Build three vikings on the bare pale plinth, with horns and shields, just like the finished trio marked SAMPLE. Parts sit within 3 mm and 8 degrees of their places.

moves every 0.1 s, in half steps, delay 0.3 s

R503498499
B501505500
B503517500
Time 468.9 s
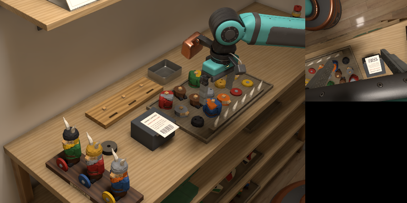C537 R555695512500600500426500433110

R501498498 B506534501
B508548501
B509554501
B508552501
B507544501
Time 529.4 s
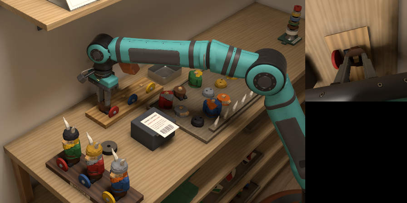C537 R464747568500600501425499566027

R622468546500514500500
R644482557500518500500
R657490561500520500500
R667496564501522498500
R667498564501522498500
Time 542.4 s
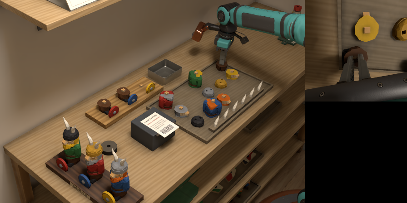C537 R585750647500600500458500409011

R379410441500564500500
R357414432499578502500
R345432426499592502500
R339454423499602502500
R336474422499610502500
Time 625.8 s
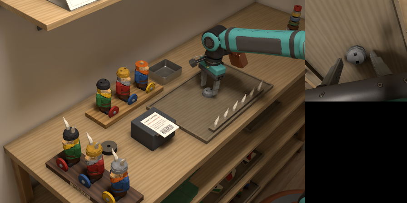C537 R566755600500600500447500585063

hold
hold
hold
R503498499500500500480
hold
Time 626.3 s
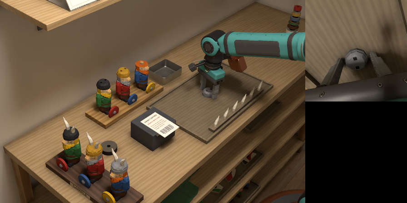C537 R566758600500600500447500585063

hold
R501498498
hold
R501498498500500500492
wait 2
R484486501500498500500
R465470503500496500500
R432446506500492500500
R406424509500488500500
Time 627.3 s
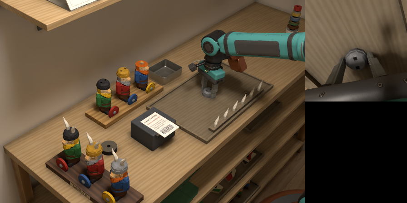C537 R566758600500600500447500585050

R375404513501484503500
R351392515501482503500
R335384515501480503500
R326384515499478502500
R326394515499478502500
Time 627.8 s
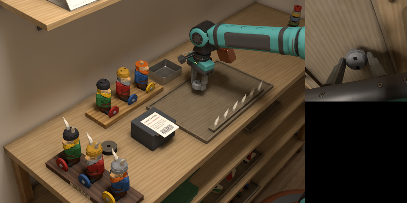C537 R549745602500600500441500581050

R333412516499478502500
R350442514499482502500
R371472511499484502500
R404498508
R434510507501492503500
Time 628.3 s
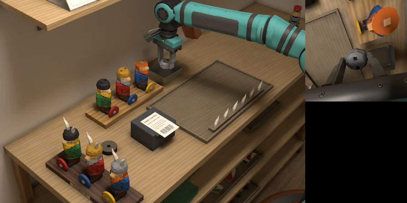C537 R515724605500600500430500571050

R464510504
hold
hold
R502500501500500500500
hold
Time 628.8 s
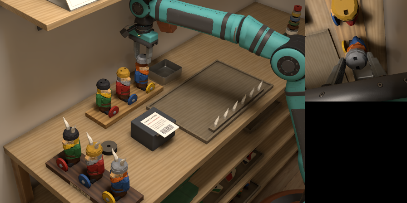C537 R498724607500600500425500566050

R503498499
R503498499
R504500500
R504502502
R504504502
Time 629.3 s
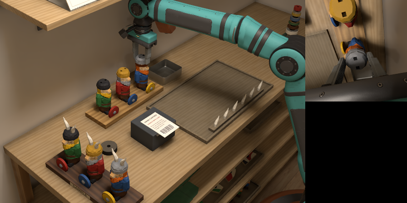C537 R498724607500600500425499566050

R504504502
R504504500
R504504500
R503504499
hold
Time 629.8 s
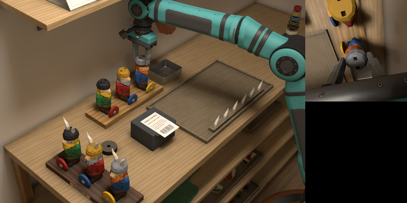C537 R498726607500600500425499566050

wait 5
R504496500
hold
hold
R504500502
R504504502
R504506502
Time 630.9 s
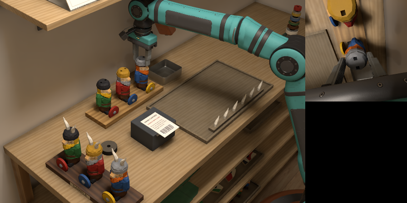C537 R498726607500600500425499566050

hold
R503502499
R503500499500500500513
hold
hold
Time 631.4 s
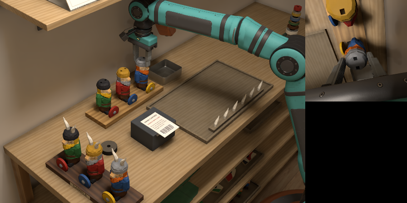C537 R498728607500600500425500566050

hold
R503494499
R503484499
R505472498
R519454494
R539444486
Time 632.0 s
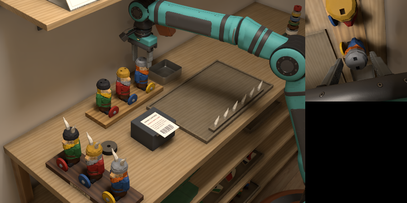C537 R498728607500600500425500566063

R568448476
R594460465
R625478453
R646488442500500500462
R662496436
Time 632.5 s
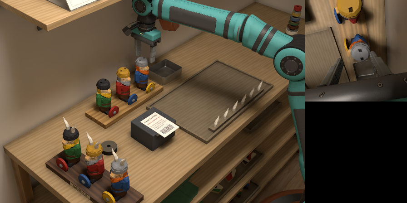C537 R504720605500600500425500566063

R668502433
R671514432
R673526433
R673544433
R671558432
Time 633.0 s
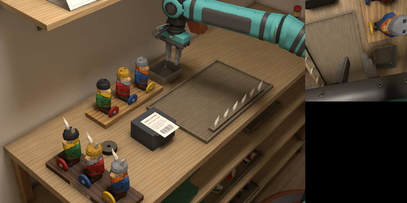C537 R534718593499600500425499566025

R666576434
R655586437
R634584447
R609574457
R579556468
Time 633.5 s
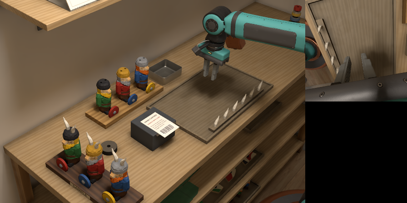C537 R568729579499600500425499566025

R553542480
R529524488
hold
hold
hold
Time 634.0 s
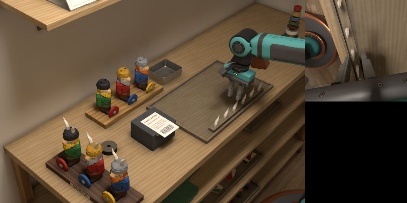C537 R587743572499600500425499566025

hold
R501498498500502500500
hold
R501508498
R501518498
R501532498
R499540497
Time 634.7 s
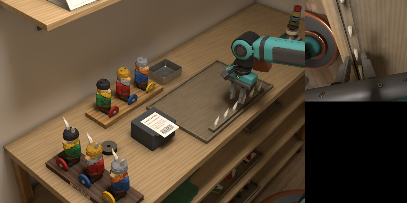C537 R588744572500600500425500567025

R501542498
R501538498
R501530498
R501522498
R501514498
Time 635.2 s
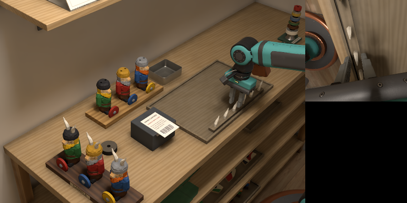C537 R588751571500600500426500567025

hold
R501504498
hold
R501500498500500500475
hold
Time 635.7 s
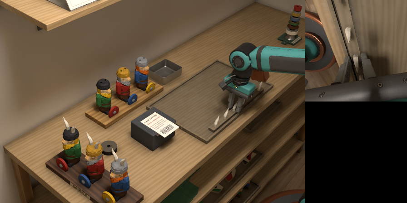C537 R588755571500600500426500567025

hold
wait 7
R501490498
R500480500
R496468498500496500500
R492458498500492500500
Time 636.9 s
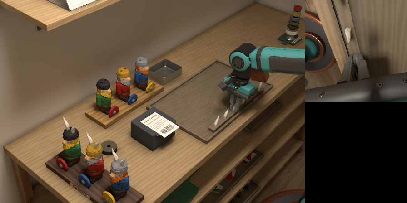C537 R588755571500600500426500567010

R479438498500482500500
R463418497500474500500
R441396497500462500500
R421384496500450500500
R398378493500436500500
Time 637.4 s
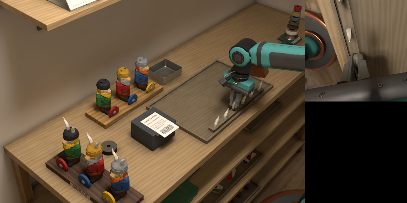C537 R586747571500600500422500562010

R380378493500424500500
R360388492500410500500
R347402492499400502500
R339428490497386501500
R335452490497376501500
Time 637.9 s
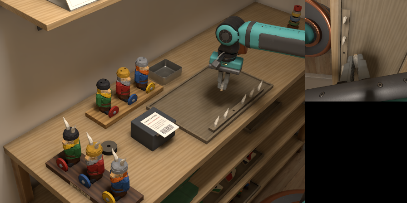C537 R567724570501600501404500527010

R335474490499368502500
R335488490499364502500
R335496490499362502500
R335500490499362502500
R335500493499364502500
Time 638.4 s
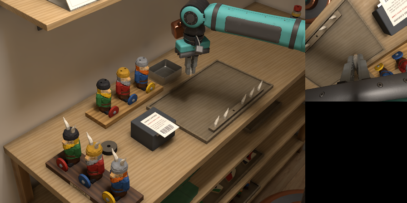C537 R535712569501600500415501447010

R335500493499368502500
R335500493499376502500
R338500492500386500500
R347500492500398500500
R362500493500410500500
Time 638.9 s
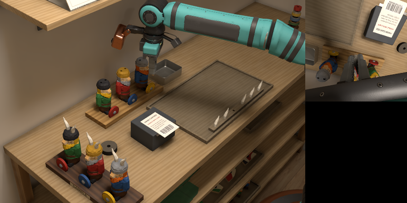C537 R501712567500600501494501400010

R381500496497424501500
R401502497497436501500
R423506497499448502500
R443514498500460500500
R465518498500474500500
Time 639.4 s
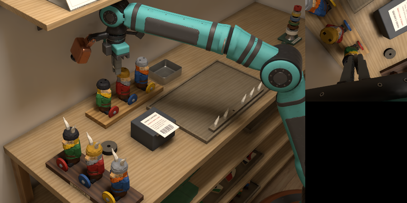C537 R472712566500600500558500418010

R480520499500484500500
R494514499
hold
hold
hold
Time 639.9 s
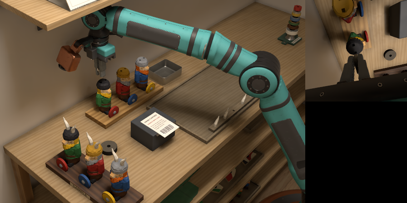C537 R462715565500600500575500434010

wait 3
R504496502
hold
hold
R504500500500502500500
R504506500
R504512500
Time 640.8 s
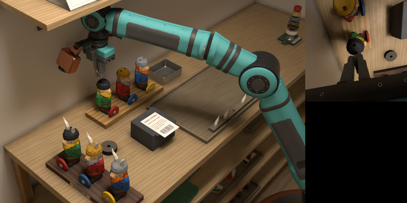C537 R461716566500600500576500435010

R504516500
R504516500
R503512499
R503508499
R503506499
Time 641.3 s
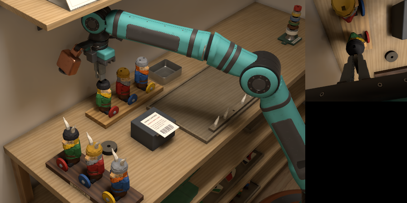C537 R462719566500600500575500434010

hold
hold
hold
hold
R502500501
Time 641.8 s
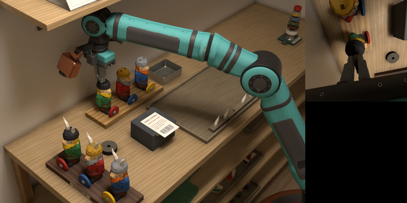C537 R462721566500600500575500434010

R502504501
R502506501
R503506499
hold
R504500500500502500524
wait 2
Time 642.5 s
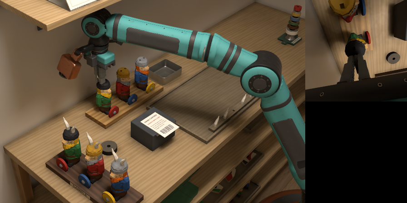C537 R462722566500600500575500434010

R503496499
R503494499
R503482499
R506470501
R520454505
R541444512
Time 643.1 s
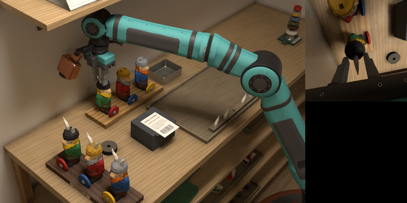C537 R462722566501600500574500433034

R571448520
R598460527
R629478534
R652490536500500500491
R673494538
